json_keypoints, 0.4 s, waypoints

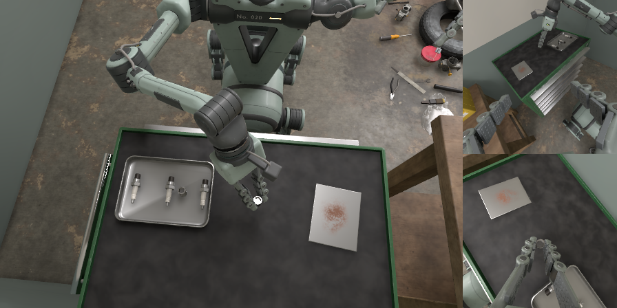R 665 20 1060, 32 31 -90, 69 -72 0, 16. L 344 280 1219, 64 -44 -63, -56 -83 1, 116. Camera 813 -11 1708, -35 -4 -94, -9 100 -1
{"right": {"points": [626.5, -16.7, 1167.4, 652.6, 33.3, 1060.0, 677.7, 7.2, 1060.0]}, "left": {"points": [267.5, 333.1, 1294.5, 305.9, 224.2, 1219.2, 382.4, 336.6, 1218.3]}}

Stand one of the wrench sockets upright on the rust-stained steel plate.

{"right": {"points": [638.0, 147.1, 1152.8, 674.5, 189.9, 1045.9, 691.0, 166.3, 1045.9]}, "left": {"points": [267.4, 333.5, 1294.4, 305.7, 224.4, 1219.3, 382.3, 336.7, 1218.2]}}
